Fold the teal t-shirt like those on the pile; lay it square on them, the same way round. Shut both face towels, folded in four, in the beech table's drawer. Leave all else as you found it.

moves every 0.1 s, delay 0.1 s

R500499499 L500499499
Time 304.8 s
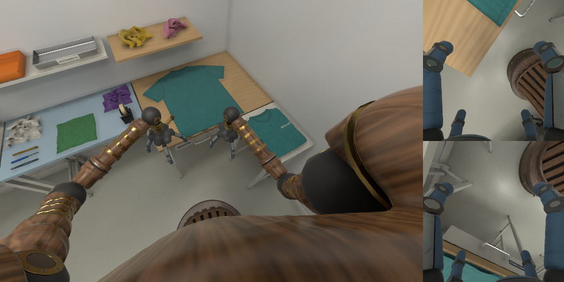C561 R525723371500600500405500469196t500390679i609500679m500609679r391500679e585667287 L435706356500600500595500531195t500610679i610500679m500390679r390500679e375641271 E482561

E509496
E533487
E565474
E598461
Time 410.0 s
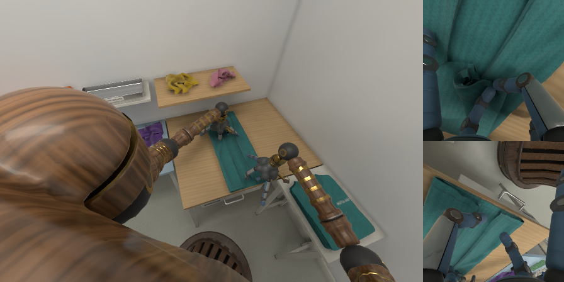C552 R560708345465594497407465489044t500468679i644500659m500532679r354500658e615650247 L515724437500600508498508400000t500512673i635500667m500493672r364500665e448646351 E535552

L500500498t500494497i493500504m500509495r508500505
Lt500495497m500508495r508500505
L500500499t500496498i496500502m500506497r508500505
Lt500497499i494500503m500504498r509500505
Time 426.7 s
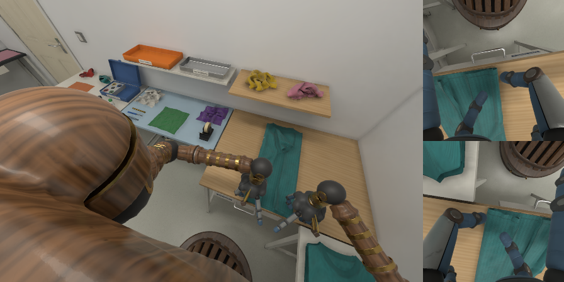C552 R603704299500600500447500585044t500468679i644500659m500532679r354500658e632646199 L548704322501600500402501479043t500531679i646500658m500469679r354500658e448647351 E535552

hold
E499500
E484500
E456500
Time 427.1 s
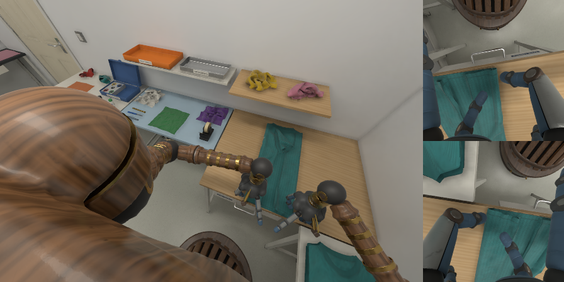C552 R604704299500600500447500585044t500468679i644500659m500532679r354500658e632646199 L549704322501600500402501479043t500531679i646500658m500469679r354500658e449647351 E535552

E423500
E399500
E393500
E406500
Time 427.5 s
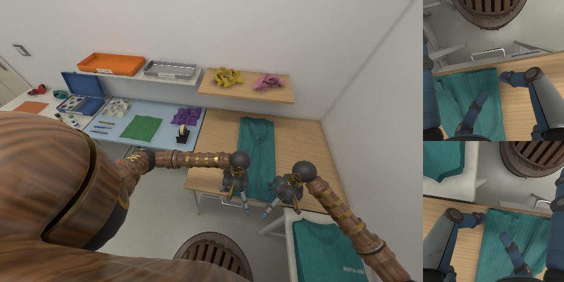C552 R582704324500600500426500568044t500468679i644500659m500532679r354500658e636646235 L523704332501600500411501454043t500531679i646500658m500469679r354500658e419647333 E520552

E437500
hold
hold
hold
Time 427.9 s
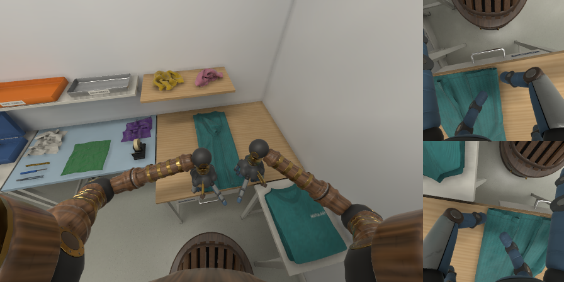C552 R548704345500600500409500540044t500468679i644500659m500532679r354500658e628646279 L490704334500600501431501428043t500531679i646500658m500469679r354500658e391647302 E501552

hold
hold
hold
R499503502 L499504502
R499508506 L498508505
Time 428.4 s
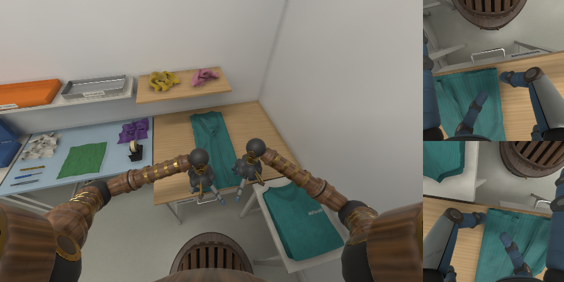C552 R547704346500600500408500539044t500468679i644500659m500532679r354500658e627646281 L488704334500600501432501427043t500531679i646500658m500469679r354500658e390647300 E500552

R499511508 L498511507
R499512508 L499512507
R499513507 L498514506
R499515507 L498514505500499500500
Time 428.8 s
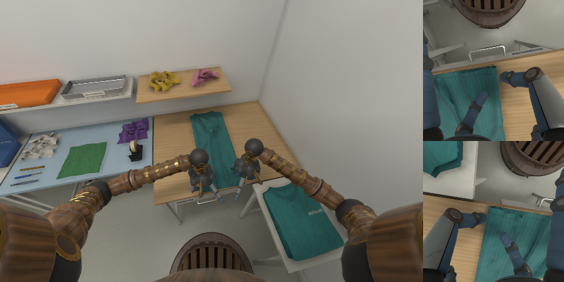C552 R547709350500600500408500539044t500468679i644500659m500532679r354500658e626646282 L488709337500600500432500427043t500531679i646500658m500469679r354500658e390647300 E500552

R499515505 L498515504
R499515503 L499516503
R499515502 L499515503
R499514501 L499514502
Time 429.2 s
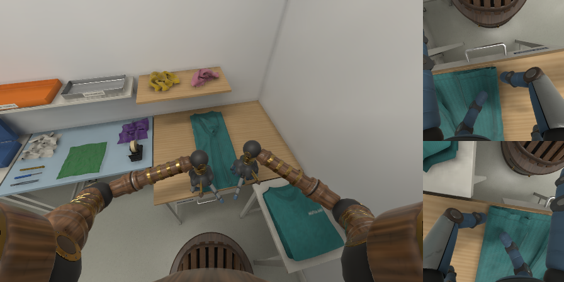C552 R546716352500600500408500539044t500468679i644500659m500532679r354500658e624647283 L487716339500600500432500426043t500531679i646500658m500469679r354500658e391648299 E500552

R499513501 L500513500
R500511500 L500511499
R500506499 L499506500
hold
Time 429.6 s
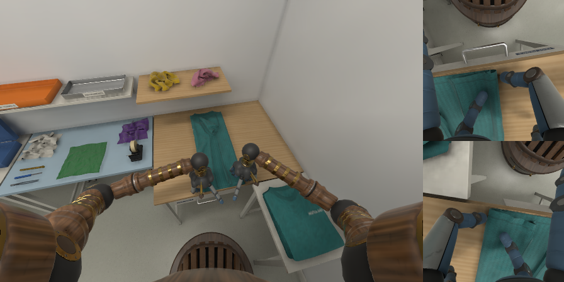C552 R546722353500600500408500539044t500468679i644500659m500532679r354500658e623649282 L487722340500600500432500426043t500531679i646500658m500469679r354500658e392649298 E500552

hold
hold
R500500499 L500500499
R500501499 L500501499
R500502499
